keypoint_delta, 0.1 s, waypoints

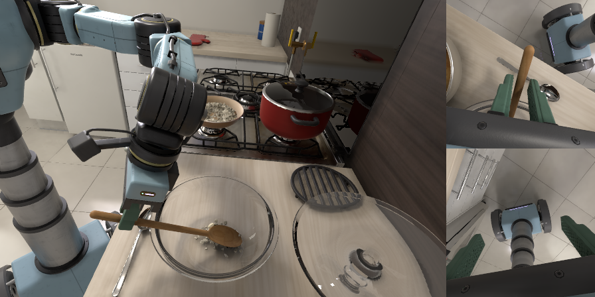R -407 263 247, 0 100 0, -74 0 -67, 110. L -130 331 255, -37 92 -10, -26 1 97, 22. Camera 1383, 4 59 80, 100 -7 0

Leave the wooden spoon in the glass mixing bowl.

R500500500 L499499500501500500502500500
